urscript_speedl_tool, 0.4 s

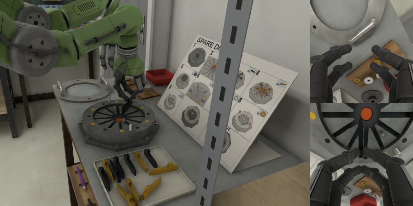R -57 381 818, 6 98 19, -95 0 30, 2, tips 18 -9 146, 18 9 146, -18 5 145, -18 -5 145. L -155 363 1061, 0 100 0, 23 0 97, 34, tips 18 25 147, 18 -25 147, -18 -25 147, -18 25 147. Base. Camera 472, 3 44 90, 100 -6 0

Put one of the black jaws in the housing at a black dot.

speedl(in_tool([-0.017, 0.023, 0.023, 0.01, 0.01, 0.03]), a=5) # right
rq_move(255) # right
set_thumb([0.000, 0.000, 0.000]) # right
set_index([0.000, 0.000, 0.000]) # right
set_middle([0.000, 0.000, 0.000]) # right
set_ring([0.000, 0.000, 0.000]) # right
speedl(in_tool([0.000, 0.000, 0.000, 0.00, 0.00, 0.00]), a=5) # left
rq_move(187) # left
set_thumb([0.000, 0.000, 0.000]) # left
set_index([0.000, 0.000, 0.000]) # left
set_middle([0.000, 0.000, 0.000]) # left
set_ring([0.000, 0.000, 0.000]) # left
set_base([0.000, 0.000, 0.000])
